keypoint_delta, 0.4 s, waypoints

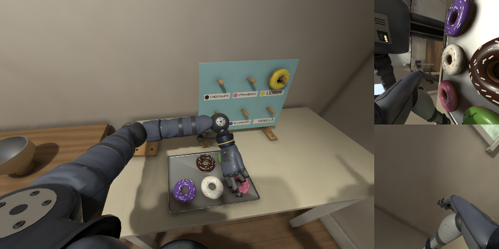R 563 61 128, 39 1 92, 92 3 -39, 96, tips 15 -12 123, 21 106 124, 4 106 125, -13 107 122, -28 104 102. L 192 482 231, 61 77 -19, 30 0 95, 94, tips 15 8 124, 24 -101 125, 6 -101 125, -9 -41 66, -21 -39 59. Head 24 42. Camera 532, 0 67 74, 100 0 0

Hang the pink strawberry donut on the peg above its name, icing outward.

R500500500 L500527500499499496502499505t500500500i500500500m500500500r500499499l500500500 E499500
